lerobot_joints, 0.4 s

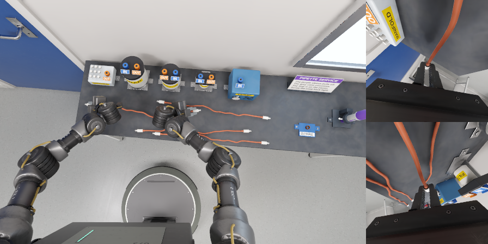R joints 36 10 -67 68 -6 -101 -33, 548 -201 72, 28 -65 -71, 96 14 25, 13. L joints 37 19 -69 70 -2 -94 -32, 575 286 71, 33 65 -68, -93 9 -36, 12. Torso joints 888. Base. Camera 307 -153 1186, 17 0 -99, 0 -100 0
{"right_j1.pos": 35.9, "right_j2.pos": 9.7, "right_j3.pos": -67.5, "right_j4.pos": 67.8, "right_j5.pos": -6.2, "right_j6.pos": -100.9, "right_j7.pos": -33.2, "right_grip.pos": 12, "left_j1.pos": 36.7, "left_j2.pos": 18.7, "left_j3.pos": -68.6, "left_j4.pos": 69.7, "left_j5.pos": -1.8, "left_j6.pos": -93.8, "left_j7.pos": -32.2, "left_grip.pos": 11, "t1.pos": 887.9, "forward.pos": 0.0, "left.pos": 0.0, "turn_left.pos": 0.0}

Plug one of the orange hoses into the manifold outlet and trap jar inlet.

{"right_j1.pos": 37.8, "right_j2.pos": 23.9, "right_j3.pos": -76.7, "right_j4.pos": 85.3, "right_j5.pos": 1.6, "right_j6.pos": -87.5, "right_j7.pos": -18.6, "right_grip.pos": 0, "left_j1.pos": 39.2, "left_j2.pos": 28.1, "left_j3.pos": -82.7, "left_j4.pos": 85.1, "left_j5.pos": 9.8, "left_j6.pos": -79.9, "left_j7.pos": -16.1, "left_grip.pos": 0, "t1.pos": 887.9, "forward.pos": 0.2, "left.pos": 0.0, "turn_left.pos": 0.0}
